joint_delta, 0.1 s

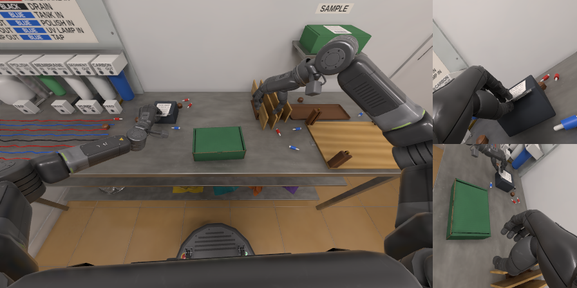R joints 73 53 -52 104 87 -77 -15, 492 -203 243, 9 -4 -99, 51 86 1, 44, tips 15 17 124, 21 77 125, 4 77 125, -13 77 121, -27 80 109. L joints 65 48 -91 86 -35 -39 117, 662 257 85, 72 -5 -69, -69 4 -72, 2, tips 15 -38 125, 21 -54 127, 4 -55 126, -13 -53 122, -27 -59 109. Torso joints 293. Base. Head -3 50. Camera 88 -4 575, 60 -3 -80, -5 -100 0

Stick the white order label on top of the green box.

R497496499483505500482501t500500500i500500500m500500500r500500500l500500500 L506498500496510505493498t500490496i499508497m500502498r500506500l500509500 B500500500 E500499
